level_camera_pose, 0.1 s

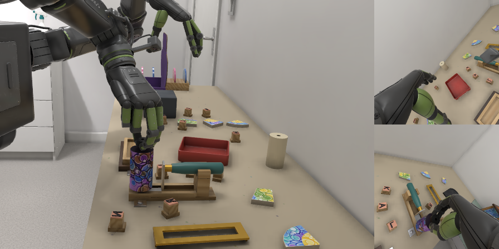R -70 239 646, 0 100 0, 66 0 -75, 17, tips 17 31 124, 23 63 125, 5 63 125, -9 40 61, -21 40 55. L -30 96 915, 0 100 0, -98 0 19, 96, tips 15 12 123, 21 -106 124, 4 -106 125, -13 -107 122, -28 -104 102. Base. Camera 358, 2 30 95, 100 -6 0
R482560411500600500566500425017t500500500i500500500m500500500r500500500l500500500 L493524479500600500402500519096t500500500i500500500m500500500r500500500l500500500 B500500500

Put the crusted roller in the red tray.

R482560411499600501593501463002t500524490i499488496m500486494r500500498l500500499
